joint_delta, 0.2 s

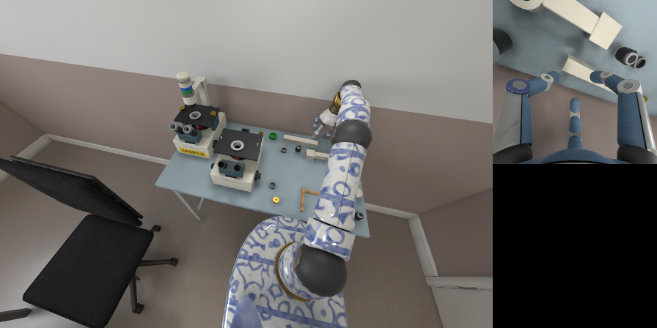R joints 10 63 -3 40 10 78 -99, 690 -93 93, 1 13 -99, 9 99 13, 54, tips 0 -35 147, 30 18 147, -30 17 146. Torso joints 463. Base. Camera 11 164 716, 55 11 -83, 19 -98 0

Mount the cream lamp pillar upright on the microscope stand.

R500511501514499471498500t500500500i500500500m500500500 B500500500
